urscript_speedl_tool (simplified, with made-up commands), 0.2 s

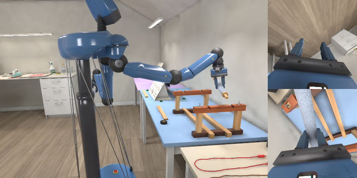R 571 264 1122, 17 99 0, -94 16 30, 31. L -428 401 1746, -27 85 45, -72 -49 49, 60. Base. Camera 1371, -1 23 97, 100 3 0

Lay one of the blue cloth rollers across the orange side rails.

right: speedl(in_tool([-0.017, 0.007, 0.010, 0.04, -0.01, -0.09]), a=5)
right: rq_move(254)
left: speedl(in_tool([0.000, 0.000, 0.000, 0.00, 0.00, 0.00]), a=5)
left: rq_move(93)
set_base([0.000, 0.000, 0.00])
